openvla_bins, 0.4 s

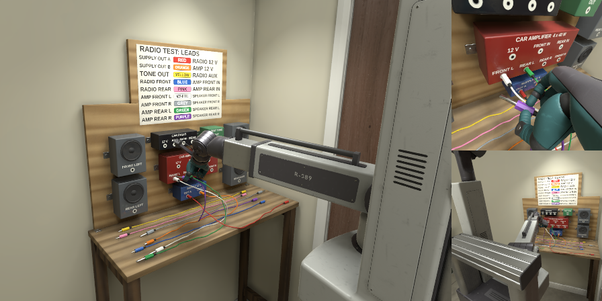R -150 115 1132, -45 85 28, 18 -22 96, 0, tips 18 37 105, 19 57 102, 7 32 70, -8 29 64, -17 31 57. Base. Camera 1419, 2 -97 -24

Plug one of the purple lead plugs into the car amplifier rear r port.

163 116 169 130 184 144 1 128 128 128 128 128 128 128 128 128 128 128 128 128 128 128 128 128 128
